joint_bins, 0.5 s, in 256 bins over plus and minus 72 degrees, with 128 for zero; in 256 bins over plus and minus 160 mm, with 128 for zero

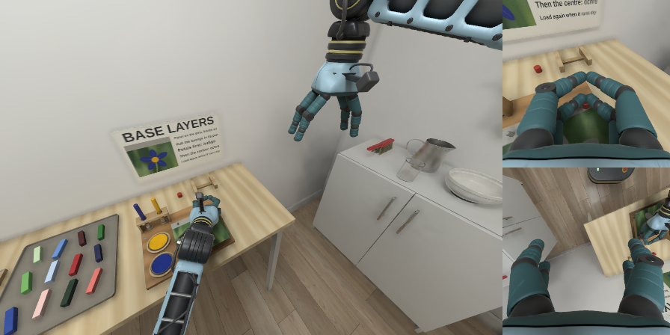R joints 151 33 -130 77 -44 102 121, 463 -233 388, 0 0 -100, 0 100 0, 112, tips 19 -66 131, 19 66 131, -19 66 131, -19 -66 131. L joints 0 -7 -25 113 -31 -51 113, 565 75 82, 93 -3 -36, -3 -100 0, 0, tips 19 7 130, 19 -7 130, -19 -7 130, -19 6 130. Torso joints 633. Base. Camera 135 -15 548, 79 -12 -60, -16 -99 0

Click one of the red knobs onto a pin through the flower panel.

129 129 128 129 128 128 129 255 128 128 128 128 128 128 128 128 128 128 128 128 130 127 127 133 130 121 124 0 128 128 128 128 128 128 128 128 128 128 128 128 128 128 128 128
